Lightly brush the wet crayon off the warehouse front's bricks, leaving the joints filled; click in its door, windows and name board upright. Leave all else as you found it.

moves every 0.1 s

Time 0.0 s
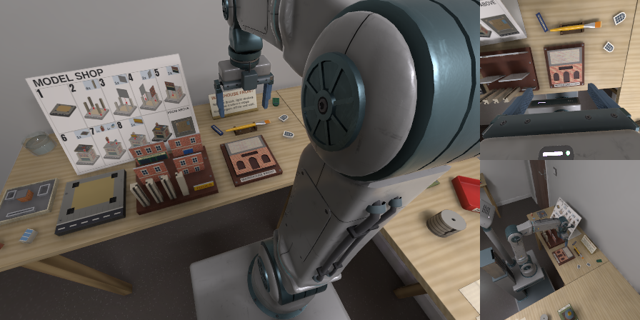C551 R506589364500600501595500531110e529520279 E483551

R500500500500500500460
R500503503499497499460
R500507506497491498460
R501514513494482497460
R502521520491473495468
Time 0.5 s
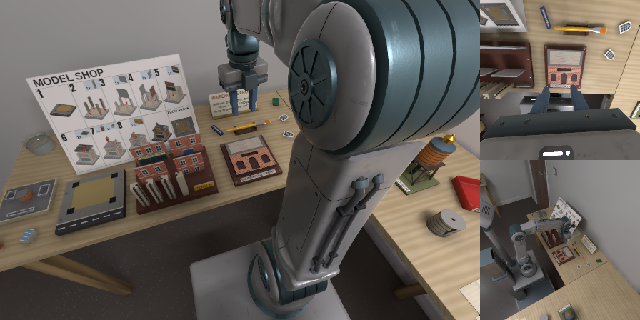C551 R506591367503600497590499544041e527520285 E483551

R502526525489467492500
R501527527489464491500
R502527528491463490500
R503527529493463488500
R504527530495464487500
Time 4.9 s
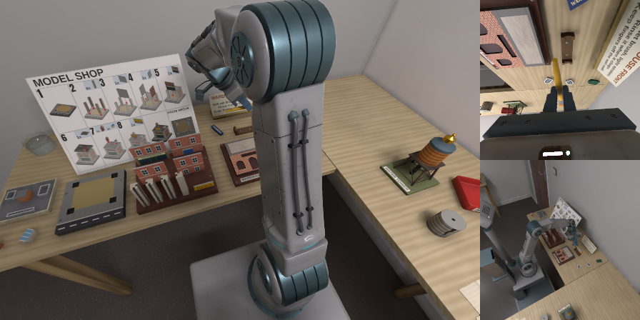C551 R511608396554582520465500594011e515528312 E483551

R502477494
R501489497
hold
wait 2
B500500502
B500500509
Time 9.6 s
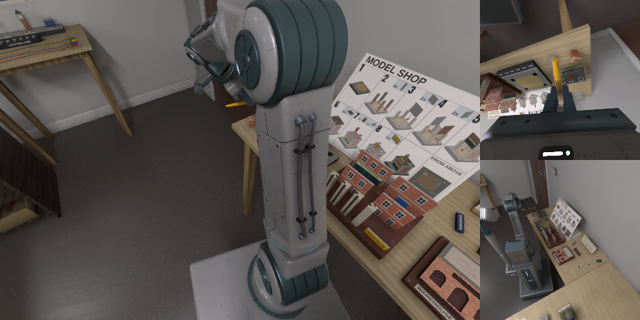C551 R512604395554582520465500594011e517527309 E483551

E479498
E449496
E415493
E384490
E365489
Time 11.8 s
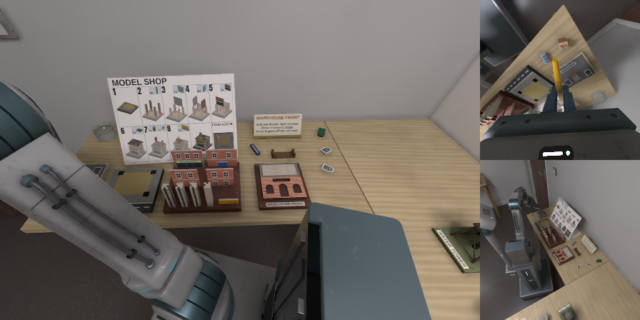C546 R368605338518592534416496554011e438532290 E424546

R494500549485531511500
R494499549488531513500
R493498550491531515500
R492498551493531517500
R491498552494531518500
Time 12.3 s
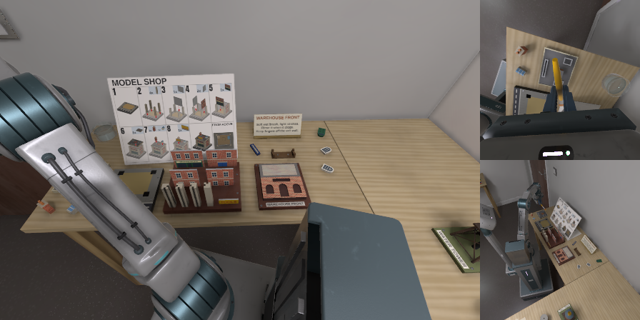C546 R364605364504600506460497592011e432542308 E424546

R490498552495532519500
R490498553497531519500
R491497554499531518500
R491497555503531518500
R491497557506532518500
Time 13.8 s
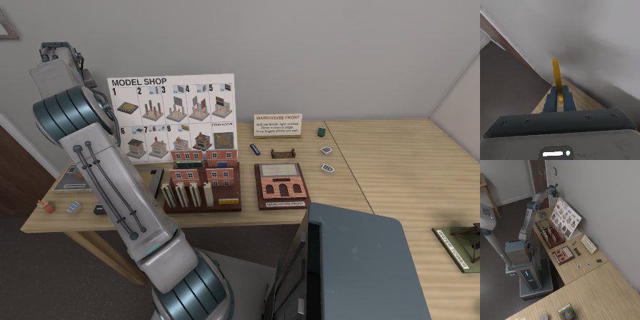C546 R354602426459580544573500569011e429556328 E424546

R502513502
R505526505
R510534507
R512532506
R499522494
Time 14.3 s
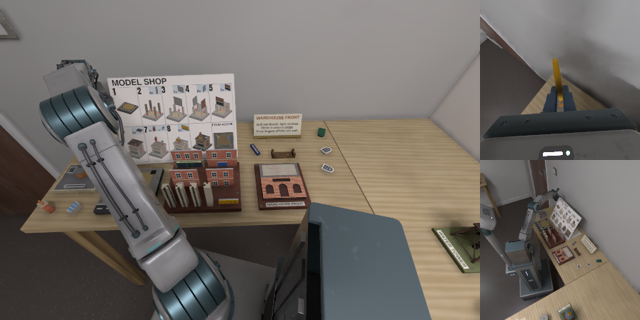C546 R358615428459580544573500569011e430557330 E424546

R487510486
R495500495
R511494510
R508477512
R494462501
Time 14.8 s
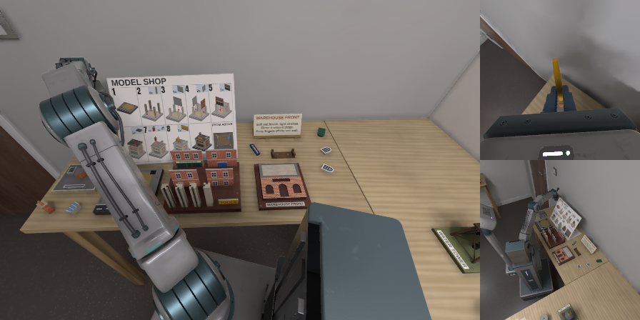C546 R357610428458580544573500569011e430557330 E424546

R493466493
R502480489500498500500
R514485480500496499500
R524481469500495499500
R531479461499495499500
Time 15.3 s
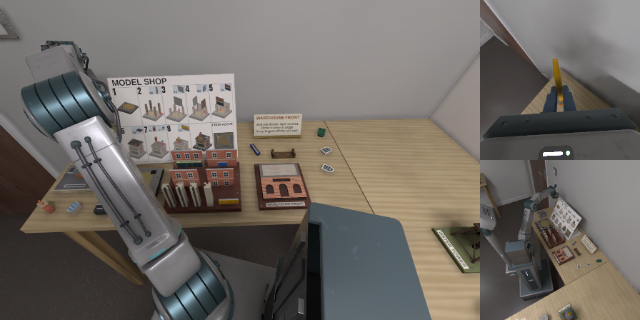C546 R363598417457580542569499573011e436547323 E424546

R533481459499494498500
R533482458499493498500
R533482457499493498500
R534481457499494498500
R534482458499494498500
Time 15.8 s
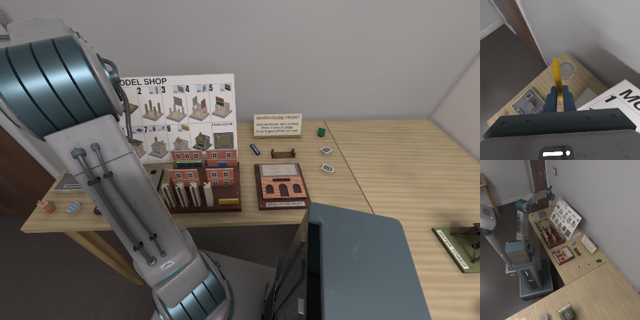C546 R381589395455582536560498580011e455530304 E424546

R534482458499493498500
R536483461499493498500
R540486468499493498500
R545491477499493498500
R551495487499494499500
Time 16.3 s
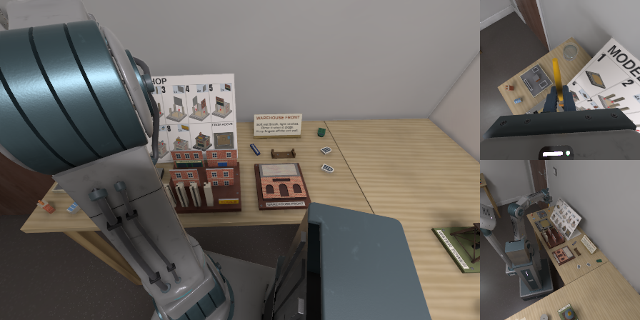C546 R402582378453583530549497587011e472522287 E424546

R555498492500494499500
R557500495500493498500
R556500495500493498500
R556500496500494498500
R557500495500494498500
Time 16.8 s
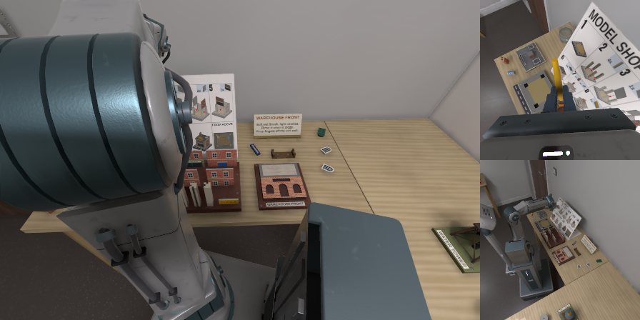C546 R432582376452584525539495592011e482521278 E424546

R556500495500493498500
R556500496500493498500
R556501496499494498500
R556503496499494499500
R555508497500493499500
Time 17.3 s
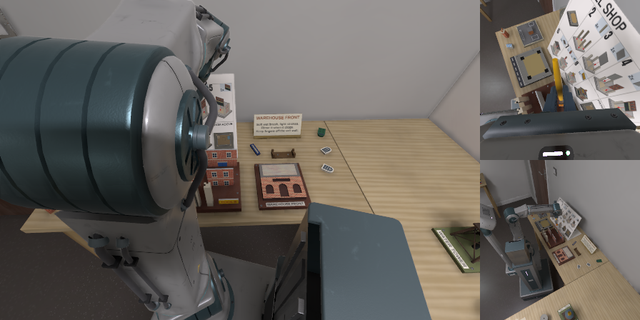C546 R462583374451585518527495596011e485521276 E424546

R555512498501493498500
R554516499501494498500
R553518500500494498500
R553520501500494498500
R553520501501493498500
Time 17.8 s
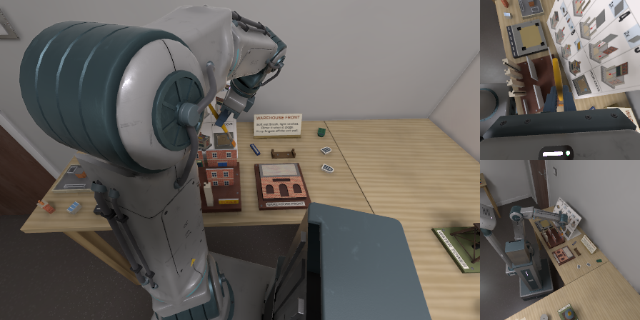C546 R491592374452587513515493599011e483522286 E424546

R553519500501493498500
R553519500501494498500
R554520499500494498500
R554520499500494499500
R553520500501493499500
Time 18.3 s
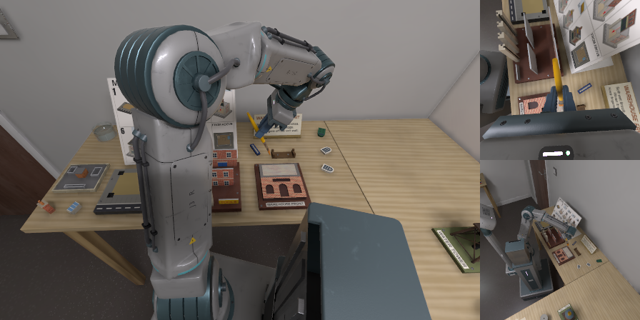C546 R520602373453588508503492600011e485527308 E424546

R552519500501493498500
R548519500501494498500
R540519500501495499500
R526516500500497499500
R513512500
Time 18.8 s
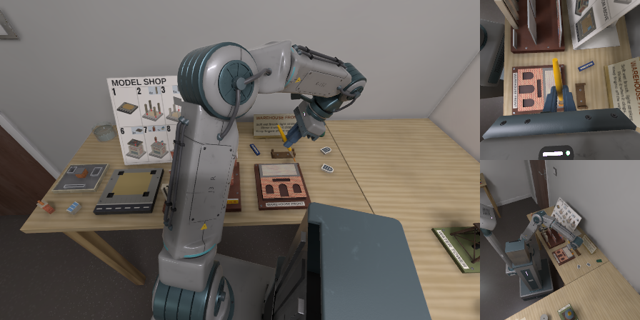C546 R540612374454589505494492599011e495536324 E424546

R503506500
R500503500
hold
R500500500
hold
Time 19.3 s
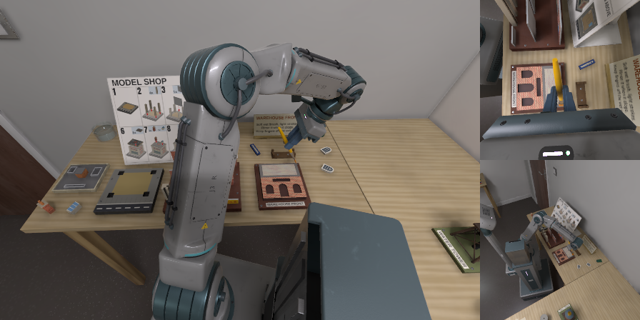C546 R540613374454589505494491599011e496537325 E424546

hold
R498508500500501500500
R495515501500502500500
R482512501
R468504500
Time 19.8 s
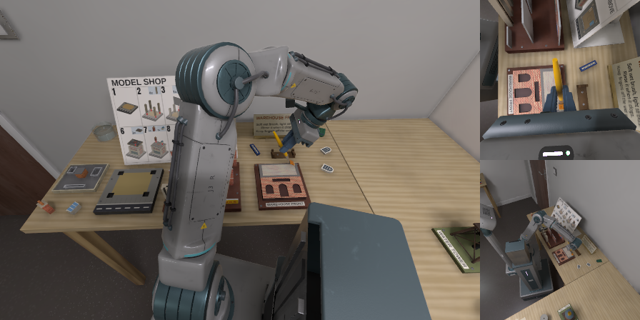C546 R535617374454589506496491600011e495537324 E424546

R460499498
R460499498e479487481
R461500499e481489481
R460500499e484489480
R460500498e486489478
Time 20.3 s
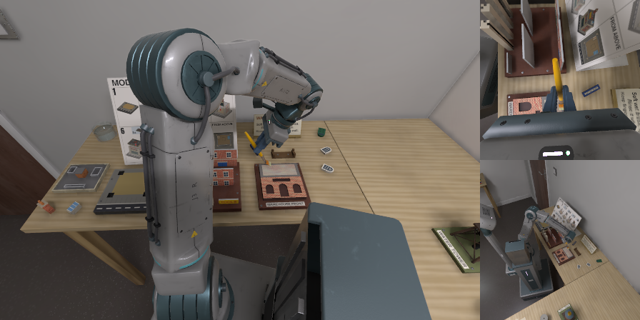C546 R514617373454589506496491600011e485530314 E424546

R463498498
R476492499
R494486500
R521487498
R544492494
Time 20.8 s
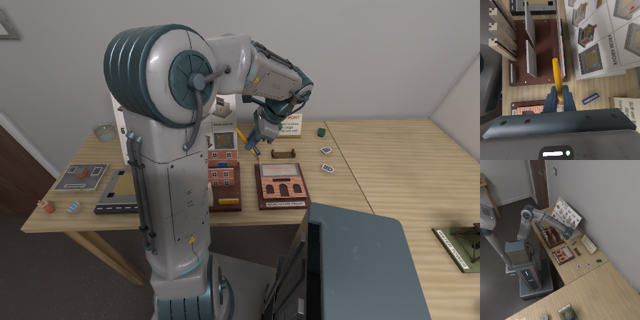C546 R512612372454589506496491600011e483527308 E424546

R555497493
R556499493
R555503495
R551507498
R531512500
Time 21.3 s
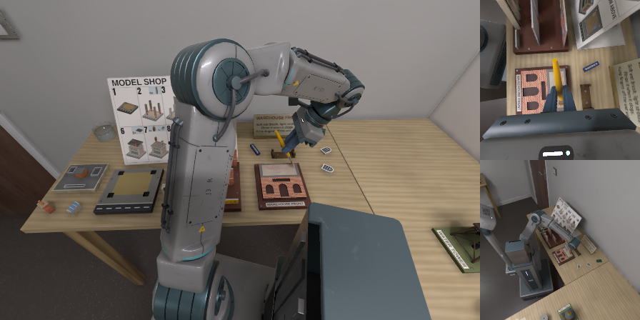C546 R540614370454589506496492600011e494535321 E424546

R506514500
R481509499e488496497
R466503499
R460500499
R460500499
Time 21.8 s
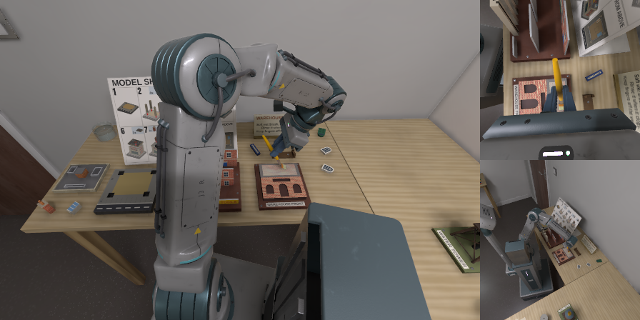C546 R527617369455589506496491600011e489532318 E424546

R460500499
R460499499
R460499498
R463498498
R476492499
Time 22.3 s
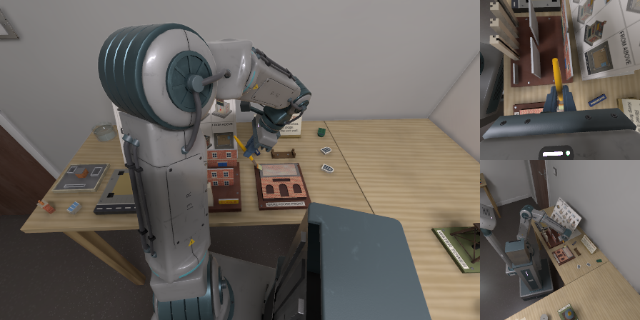C546 R507616368455589506496491600011e483526305 E424546

R494486499
R521488497
R544492495
R555496494
R556499493
